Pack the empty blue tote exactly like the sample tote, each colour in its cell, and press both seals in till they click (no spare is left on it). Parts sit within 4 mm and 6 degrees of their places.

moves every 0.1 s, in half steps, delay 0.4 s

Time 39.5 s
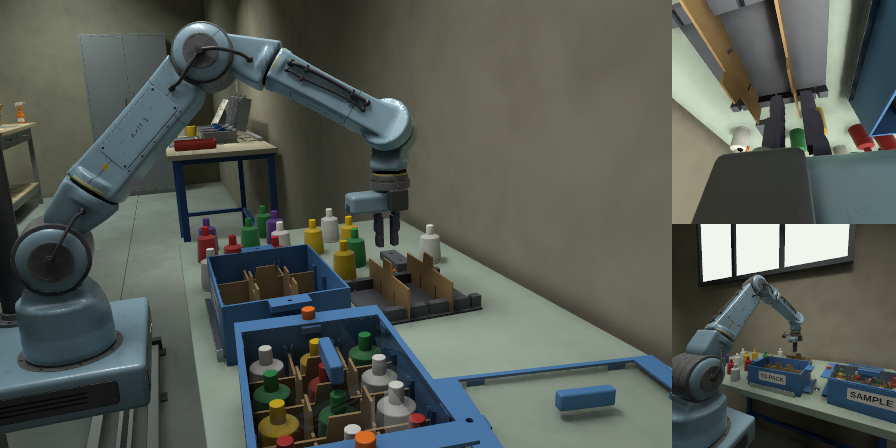C514 R525573488500600500404500471016e450489491

R498546500
R498548502
R498544500
R496530498
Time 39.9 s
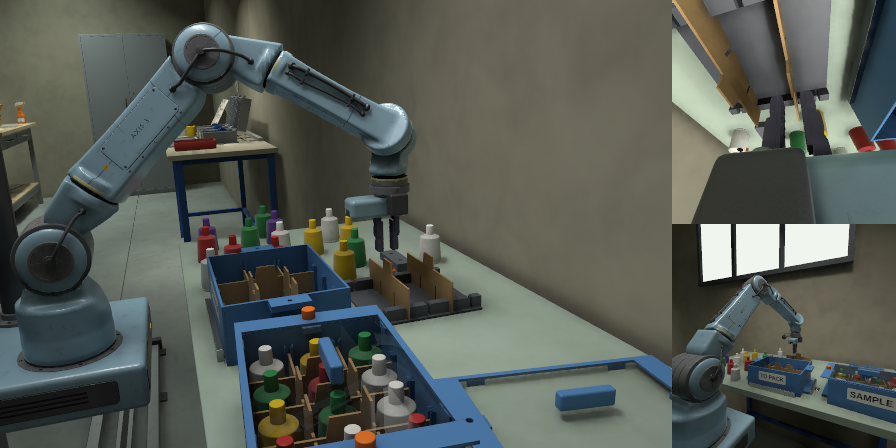C514 R525576488500600500405500470016e451490492

R492516496
R494506498
hold
hold
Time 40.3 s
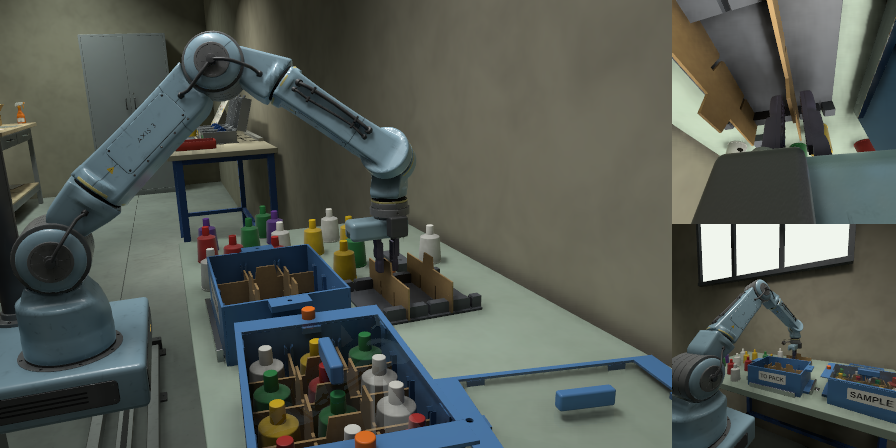C514 R524584489500600500405500470016e454493492

R500500500500500500484
hold
hold
hold
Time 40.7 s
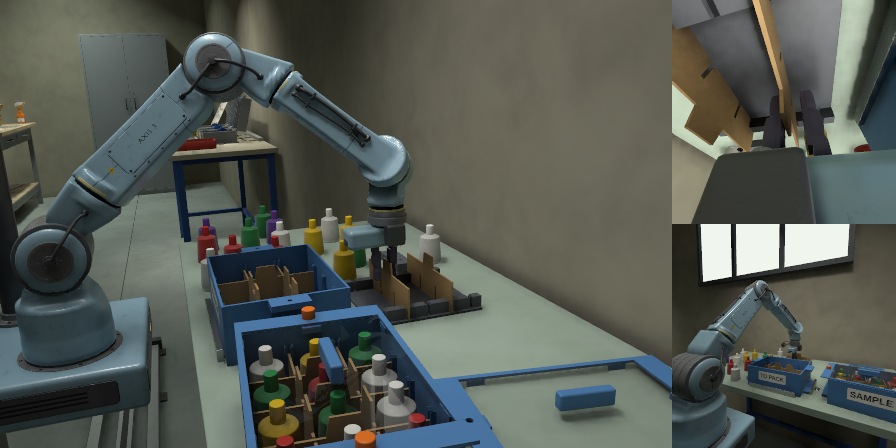C514 R523588488500600500405500470016e454494492

hold
hold
hold
hold
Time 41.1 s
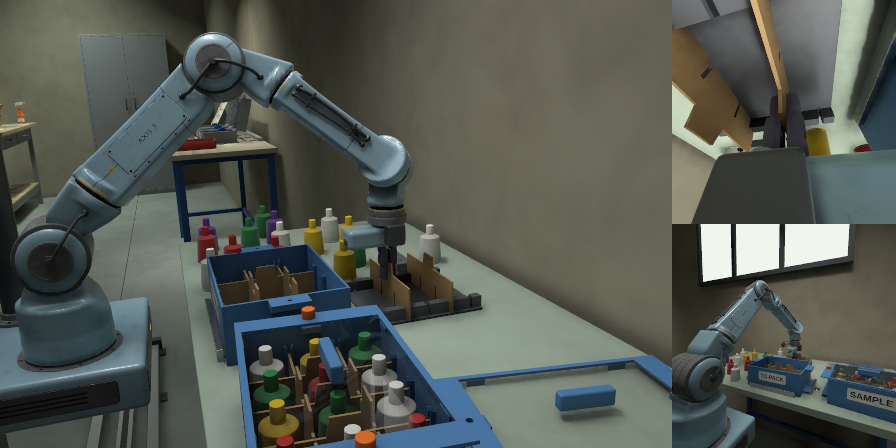C514 R523588488500600500405500470003e454494492

R500478500
R498450500
R490422498500492498500
R482410494500484500500
R468416491500472502500
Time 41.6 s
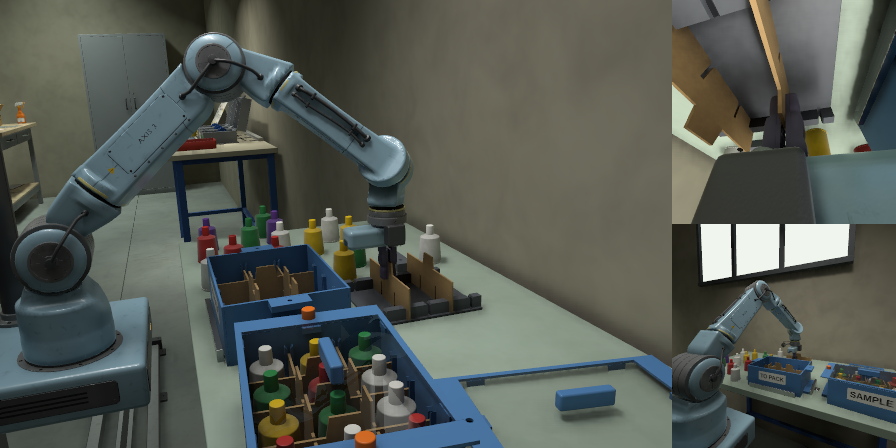C514 R523588488500600500405500470002e454494493

R458436487500462502500
R442456481500450502500
R430474477500438502500
R426486477502434504500
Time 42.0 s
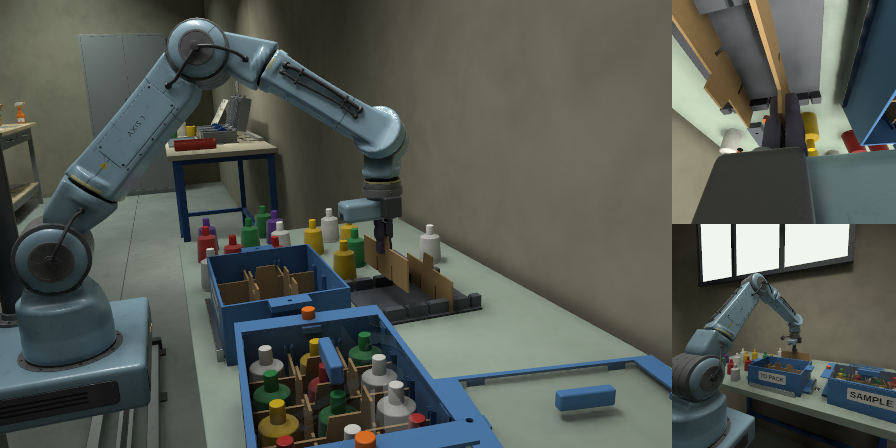C514 R522576488500600500406500466002e447487490

R426494477502434504500
R424496475500432502500
R422496475500430502500
R424496475500432504500
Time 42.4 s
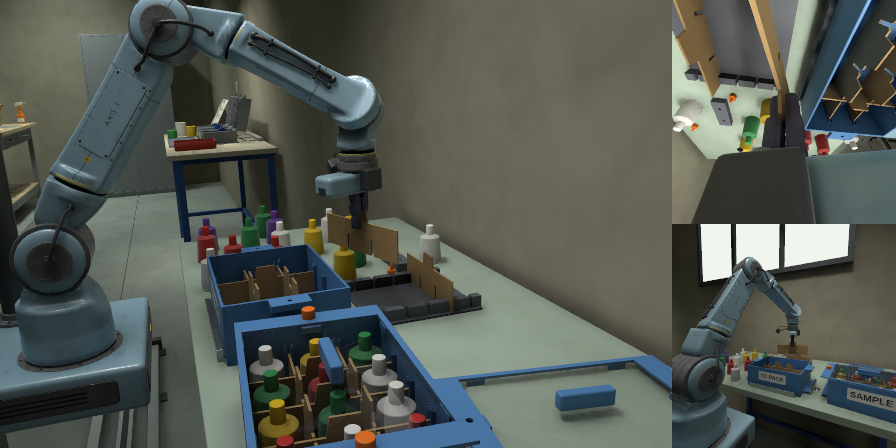C514 R509562484500600500426500433002e435477484

R426498477500434504500
R428500479502436502500
R432504479502440502500
R450508483500454502500
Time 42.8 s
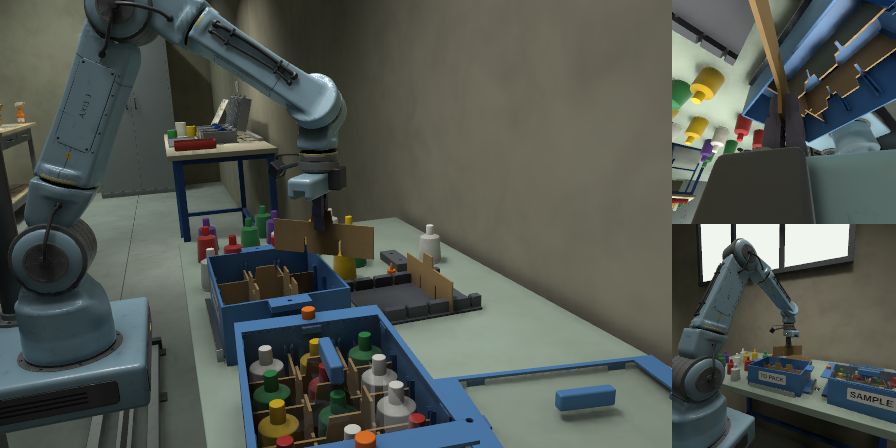C514 R494561479498600501462500407002e422470477

R470510488500472502500
R486506496500486500500
hold
R500500500
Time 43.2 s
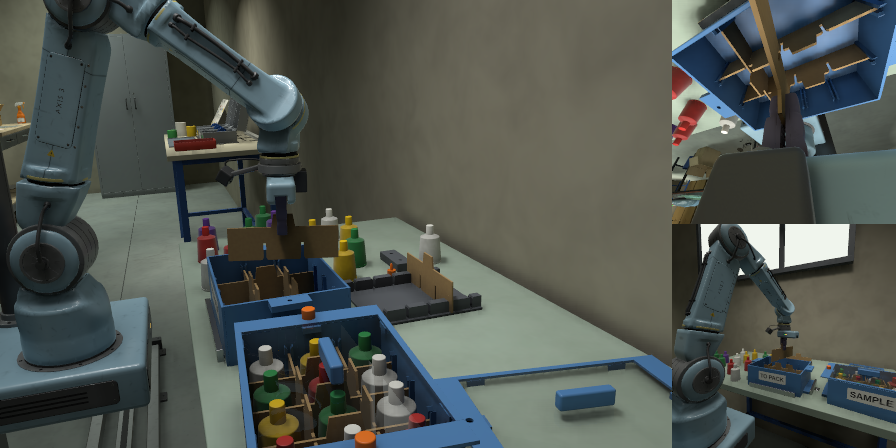C514 R477561473496600500516501401002e410466473

hold
hold
hold
R500508500
